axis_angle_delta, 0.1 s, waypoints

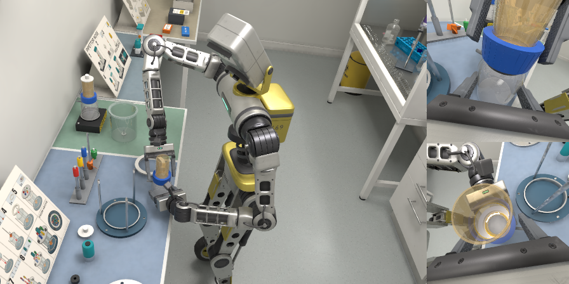R 332 14 916, -3 62 -78, 100 6 1, 86. L 329 19 836, 22 -90 -36, -97 -24 0, 79. Base. Camera 554 1146 2048, -27 -73 -63, -96 25 12

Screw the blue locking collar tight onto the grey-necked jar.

right position: -0.2 0.0 0.1; rotation: -0.14 0.63 0.76 0.5; gripper: 6.4
left position: 0.0 0.0 0.0; rotation: 0.92 0.39 -0.08 0.8; gripper: 7.1
base: 0.0 0.0 0.0
